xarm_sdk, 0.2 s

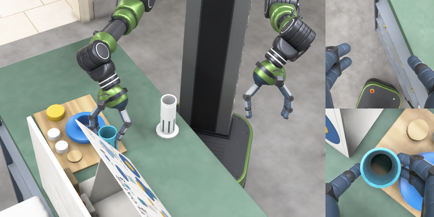R 656 -208 975, 42 -3 -91, -7 -100 0, 49, tips 0 -33 145, 12 33 147, -12 34 146. L 547 236 1071, 45 13 -88, 29 -96 0, 86, tips 0 52 145, 12 -51 147, -12 -51 147. Base. Camera 1631 163 2145, -68 -15 -72, -23 97 3
right.set_servo_cartesian([655.8, -207.6, 975.3, -179.8, -24.9, -3.9])
right.set_gripper_position(332)
right.move_thumb(0.0, -33.1, 145.4)
right.move_index(11.5, 32.9, 146.7)
right.move_middle(-11.5, 33.7, 146.4)
left.set_servo_cartesian([547.1, 235.7, 1071.3, 179.9, -27.9, 16.9])
left.set_gripper_position(583)
left.move_thumb(0.0, 52.3, 145.4)
left.move_index(11.5, -51.3, 146.6)
left.move_middle(-11.5, -51.3, 146.6)
base.move(0.0, 0.0, 0.0)

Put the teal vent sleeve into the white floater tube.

right.set_servo_cartesian([655.9, -207.6, 976.4, -179.8, -25.0, -3.9])
right.set_gripper_position(227)
right.move_thumb(0.0, -19.6, 142.1)
right.move_index(11.5, 22.4, 145.0)
right.move_middle(-11.5, 22.2, 144.6)
left.set_servo_cartesian([547.0, 235.7, 1071.3, 179.9, -27.9, 16.9])
left.set_gripper_position(581)
left.move_thumb(0.0, 52.6, 144.9)
left.move_index(11.5, -50.9, 146.7)
left.move_middle(-11.5, -50.9, 146.7)
